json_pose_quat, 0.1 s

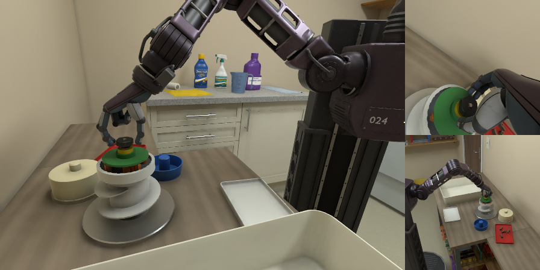R 314 -587 980, 0 0 -100, 30 -96 0, 40, tips 13 13 104, 20 65 105, 5 65 105, -8 34 53, -18 33 49. Base. Camera 680 -365 1139, -93 -16 -34, -18 98 4
{"arm": {"position": [0.314, -0.587, 0.980], "rotation": [0.002, -0.989, -0.149, 0.002], "gripper": 0.040, "thumb": [0.013, 0.013, 0.104], "index": [0.020, 0.065, 0.105], "middle": [0.005, 0.065, 0.105], "ring": [-0.008, 0.034, 0.053], "little": [-0.018, 0.033, 0.049]}, "base": [0.000, 0.000, 0.000]}

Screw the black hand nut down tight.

{"arm": {"position": [0.314, -0.588, 0.980], "rotation": [0.002, -0.944, -0.331, 0.002], "gripper": 0.039, "thumb": [0.013, 0.012, 0.104], "ring": [-0.008, 0.034, 0.054], "little": [-0.018, 0.033, 0.050]}}
